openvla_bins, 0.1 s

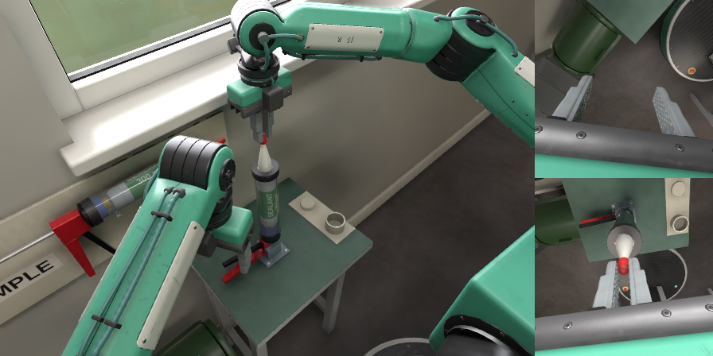R -9 -87 687, 3 70 72, 77 -48 43, 12. L -75 132 581, 5 69 72, 94 21 -26, 72. Base. Camera 844, -5 -70 -71

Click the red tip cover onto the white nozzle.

127 125 126 128 128 128 18 128 128 128 128 128 128 166 128 128 128
